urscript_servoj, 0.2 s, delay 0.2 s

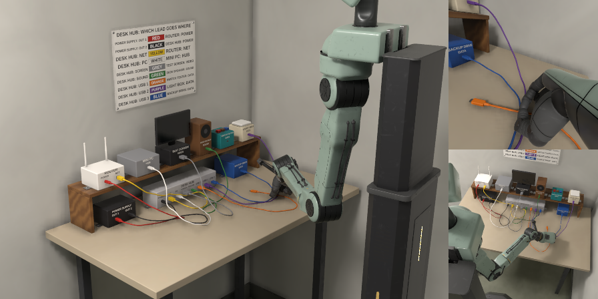R joints 37 7 92 -22 -57 66, 538 -395 786, 43 -6 -90, 0 -100 7, 0, tips 24 47 128, 26 62 131, 8 54 76, -14 51 68. Torso joints 645. Base. Camera -680 1600 1760, 56 -76 -32, -80 -59 0
servoj([0.6441, 0.1212, 1.6064, -0.3896, -0.9920, 1.1553])
rq_move(255)
set_thumb([0.024, 0.047, 0.128])
set_index([0.026, 0.062, 0.131])
set_middle([0.008, 0.054, 0.076])
set_ring([-0.014, 0.051, 0.068])
set_torso([0.645])
set_base([0.000, 0.000, 0.0000])

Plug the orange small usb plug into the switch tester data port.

servoj([0.6579, 0.0688, 1.6432, -0.3902, -0.9747, 1.1449])
set_thumb([0.023, 0.051, 0.126])
set_index([0.026, 0.056, 0.127])
set_base([0.000, 0.000, -0.0001])
